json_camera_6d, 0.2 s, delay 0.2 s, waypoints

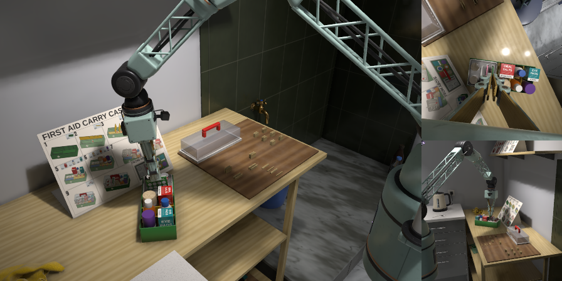R -185 111 1177, 12 84 53, 12 52 -85, 3. Camera 847, 0 -85 -52
{"arm": {"position": [-0.185, 0.111, 1.177], "rotation": [0.985, -0.165, 0.040, 0.122, 0.519, -0.846], "gripper": 0.003}}

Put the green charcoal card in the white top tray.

{"arm": {"position": [-0.185, 0.118, 1.181], "rotation": [0.987, -0.153, 0.048, 0.122, 0.521, -0.845], "gripper": 0.000}}
